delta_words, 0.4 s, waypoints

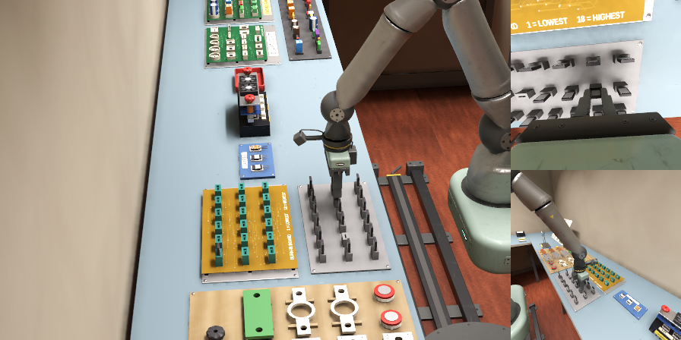R 150 1134 1701, 0 100 0, -5 0 100, 19. Base. Camera 1984, -2 53 85, 100 4 0

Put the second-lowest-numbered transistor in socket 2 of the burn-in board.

R up 28 close 19 B500500500
